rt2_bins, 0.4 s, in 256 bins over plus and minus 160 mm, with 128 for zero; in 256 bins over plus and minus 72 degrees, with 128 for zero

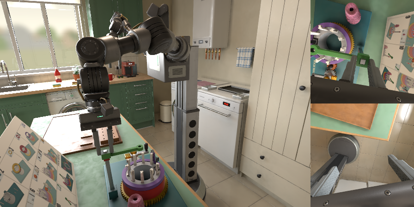R 371 -228 348, 0 0 -100, 50 -87 0, 110. L 536 676 193, 0 17 -99, 100 0 0, 25. Base. Camera 540 1170 482, -31 -90 -31, -94 34 -4

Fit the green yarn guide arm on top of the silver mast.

0 128 128 128 128 128 128 0 128 129 128 128 128 128 173 128 128 128
